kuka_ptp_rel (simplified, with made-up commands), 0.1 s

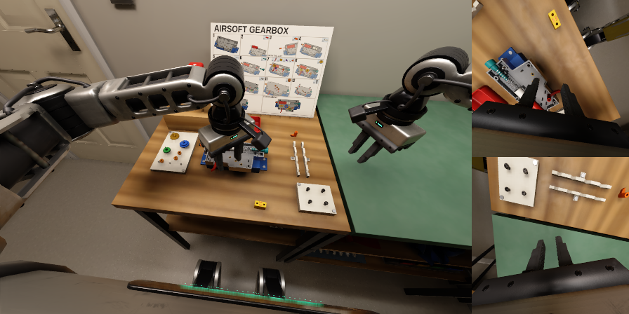R joints 92 62 -95 108 -90 86 -68, 421 -280 102, 0 0 -100, 91 42 0, 22. L joints 75 25 -78 112 -101 100 125, 370 53 94, 0 0 -100, -66 75 0, 44. Torso joints 373. Base. Head 6 52. Camera 115 8 439, 61 6 -79, 11 -99 0

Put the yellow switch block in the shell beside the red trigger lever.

L: PTP_REL {A1 0.07, A2 -3.18, A3 -1.30, A4 0.44, A5 -0.36, A6 -0.23, A7 -4.63}
